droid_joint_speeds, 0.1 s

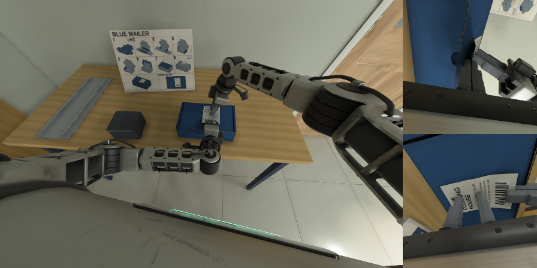R joints 75 -1 -90 46 91 -70 -52, 534 53 95, -3 26 -97, -99 -12 0, 26. L joints 32 20 -82 102 -38 -86 1, 461 47 93, 94 12 -31, 31 4 95, 0. Torso joints 454. Base. Head 12 56. Camera 109 14 535, 55 12 -83, 21 -98 0

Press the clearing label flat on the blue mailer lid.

[0.00, 0.00, 0.00, 0.01, 0.00, 0.00, 0.01, 0.76, -0.01, 0.01, 0.01, 0.14, 0.00, -0.10, -0.08, 0.88, 0.000, 0.000, 0.000, 0.00, 0.00, 0.00]
